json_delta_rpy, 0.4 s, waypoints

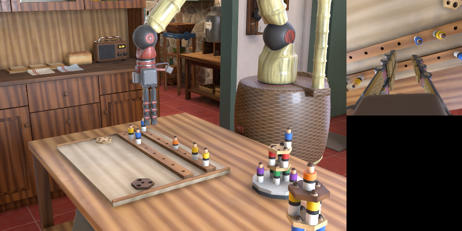R 629 132 130, -1 1 -100, 0 -100 -1, 34. Base. Camera 981 1478 537, -30 -91 -28, -95 32 -2

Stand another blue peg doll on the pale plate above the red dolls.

{"arm": {"position": {"x": 29.6, "y": -40.3, "z": -15.8}, "rotation": {"roll": -0.4, "pitch": -0.5, "yaw": 0.0}}, "base": {"forward": 0.2, "left": 0.1, "turn_left": 0.0}}
